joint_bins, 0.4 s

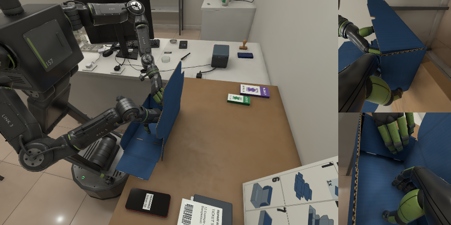R joints 39 26 -47 92 53 -66 -11, 500 -61 18, -1 1 -100, 59 81 0, 56, tips 15 11 125, 21 83 125, 4 82 125, -12 82 122, -28 85 109. L joints 84 44 -121 103 -18 -13 39, 526 97 45, 76 -6 -65, 9 100 0, 38, tips 15 -33 124, 21 -90 125, 4 -83 126, -12 -74 122, -27 -60 109. Torso joints 424. Base. Camera 708 -509 609, -20 67 -72, 97 24 -6

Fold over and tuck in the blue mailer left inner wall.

128 128 128 128 128 128 128 167 128 127 127 128 128 128 128 128 128 128 128 128 128 128 128 129 128 127 128 129 129 128 89 128 126 128 128 128 128 128 128 128 128 128 128 128 128 128 128 128 128 128
